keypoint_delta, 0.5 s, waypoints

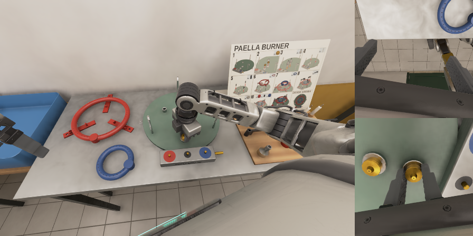R 28 458 273, 0 100 0, 49 0 -87, 24. L -358 274 132, 0 100 0, 99 0 -14, 110. Base. Head -22 52. Camera 1340, 0 78 62, 100 0 0

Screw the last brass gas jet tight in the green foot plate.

R500502501512500494489500506 L500500500 B500500500
